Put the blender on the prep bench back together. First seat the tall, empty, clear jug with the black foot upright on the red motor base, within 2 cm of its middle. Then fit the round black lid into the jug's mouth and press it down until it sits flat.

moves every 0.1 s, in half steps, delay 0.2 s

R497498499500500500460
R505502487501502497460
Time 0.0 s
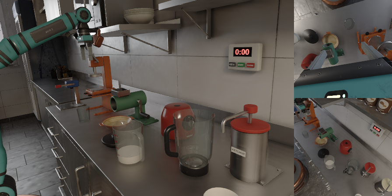C514 R416523558500600500445500584110

R517508469503506497460
R533516445504512494470
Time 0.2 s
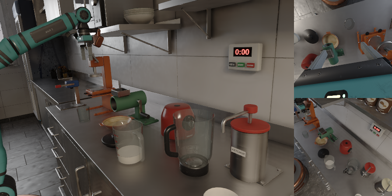C514 R416523558500600500445500584096

R548524423505516491500
R561530407505520487500
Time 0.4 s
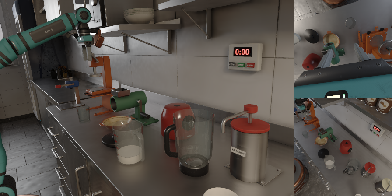C514 R418524555501600501447500585057

R565532397505522485500
R567534391505522485500
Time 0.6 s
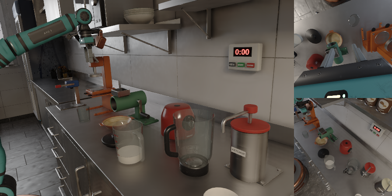C514 R423527549504600502451500587055

R571534390502522484500
R571534390502522484500
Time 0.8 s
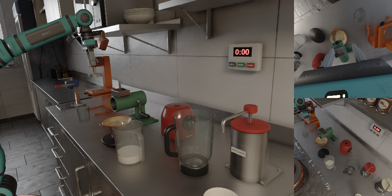C514 R428530539508600503457500590055

R571534390502524484500
R570534388502524484500
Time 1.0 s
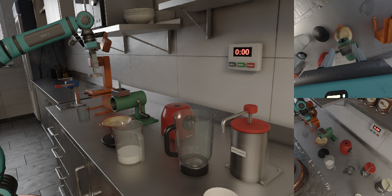C514 R435533530513599504463501593055

R570534388502524484500
R570534388501522482500
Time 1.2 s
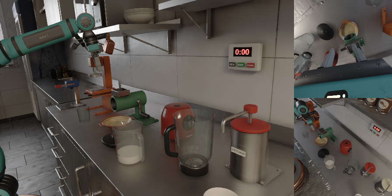C514 R441536520517598504470502595055

R570534388501522482500
R570534388499524483500
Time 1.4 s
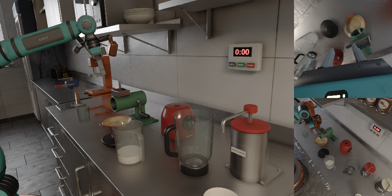C514 R447540511522598503477502597055

R570534388499524483500
R571534390497524484500
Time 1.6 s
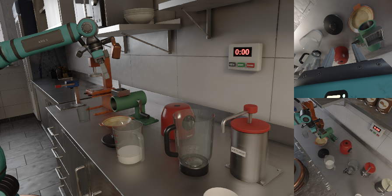C514 R453543501527596502484502599055

R570534388497524484500
R570534388497524484500
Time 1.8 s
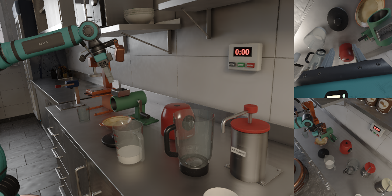C514 R460546491531595500491503600055

R570534388497524484500
R570532388496524484500
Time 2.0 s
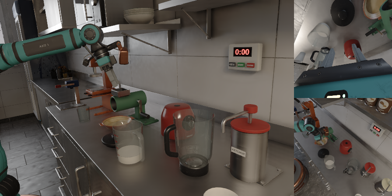C514 R466549481535594497499503600055

R571532390496522484500
R577532394496522484500
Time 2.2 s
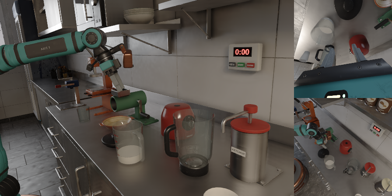C514 R472552471539592494506504600055

R584528401496520486500
R598524413495516489500
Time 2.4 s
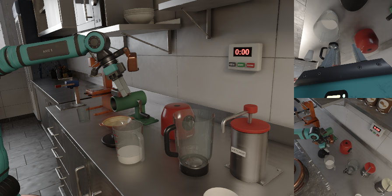C514 R479556462543590491513504599055

R609520428496512491500
R617514444
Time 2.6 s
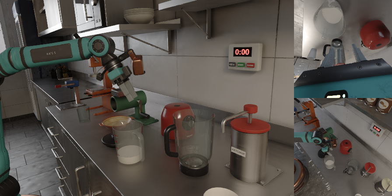C514 R486558453545588487519504598055

R624510459498504496500
R628506468
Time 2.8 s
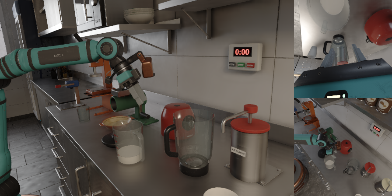C514 R496560447547587485522505597055

R629506472
R620504475
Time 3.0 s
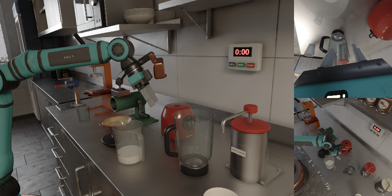C514 R507561443547587484523505597055

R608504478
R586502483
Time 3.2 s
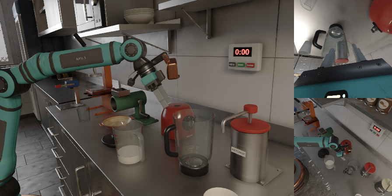C514 R519562441547587484523505597055

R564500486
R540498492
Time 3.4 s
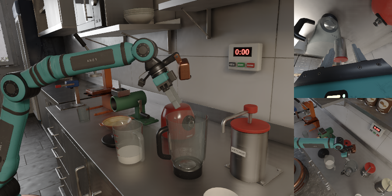C514 R528563439547587484523505597055

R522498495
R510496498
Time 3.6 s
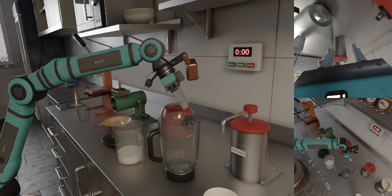C514 R534563437547587484523505597055

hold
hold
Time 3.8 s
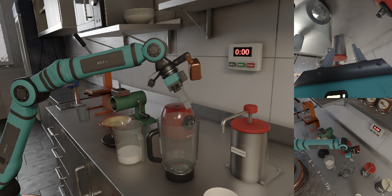C514 R536563437547587484523505597055

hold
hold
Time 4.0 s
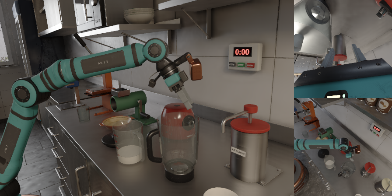C514 R536563437547587484523505597055

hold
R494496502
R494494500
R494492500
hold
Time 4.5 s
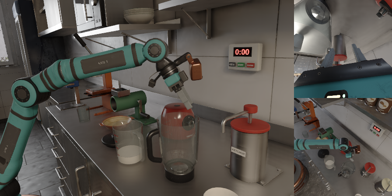C514 R536563437547587484523505597055

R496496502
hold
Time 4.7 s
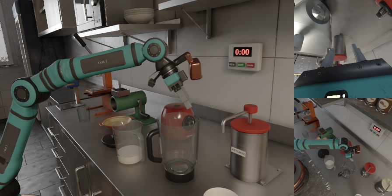C514 R536563437547587484523505597055

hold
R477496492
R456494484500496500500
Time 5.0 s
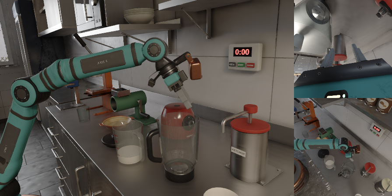C514 R536563437547587484523505597055

R433492476499494498500
R426492473499492498500
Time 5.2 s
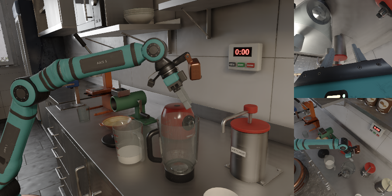C514 R534563437547587484523505597055

R433494476500494500500
R448494479500496500500
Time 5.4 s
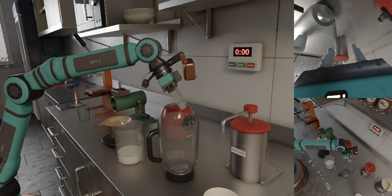C514 R528562434548586485521505598055

R466496486
R480496493500498500500
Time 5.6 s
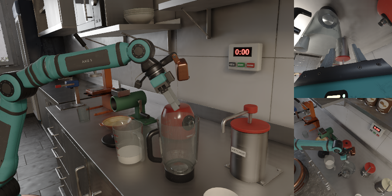C514 R523562432549586486519505598055

hold
R494496500
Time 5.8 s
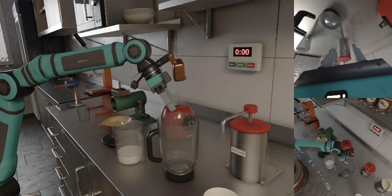C514 R520562431549586486519505598055

hold
hold
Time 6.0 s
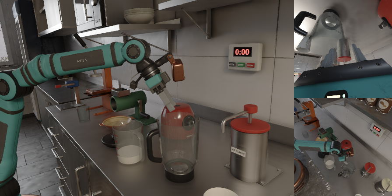C514 R520562431549586487518505598055

R498498501
R500502500
R502504499
R504506498
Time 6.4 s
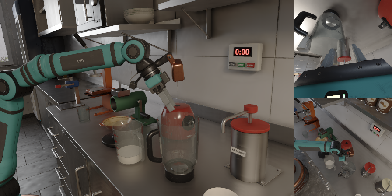C514 R519562431549586486518505598055

R504506498
R504506500
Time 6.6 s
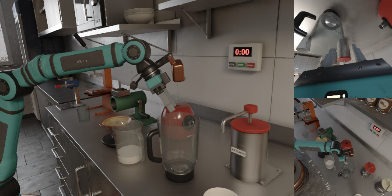C514 R520563431548586486518505598055

R503506501
R503508501
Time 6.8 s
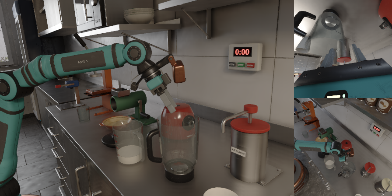C514 R520564430548586486518505598055

R500508500
R500508500
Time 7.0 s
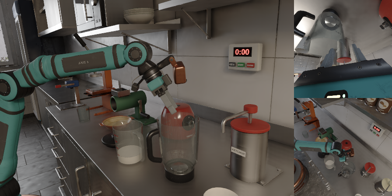C514 R521564430548586486518505598055

R500508500
R500508500
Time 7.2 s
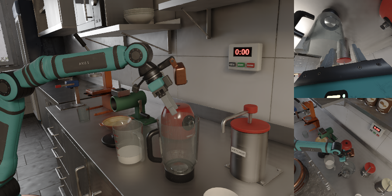C514 R521566430549586486518505598055

R500506500
hold
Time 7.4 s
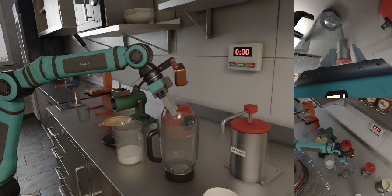C514 R522566430549586486518505598055

hold
hold
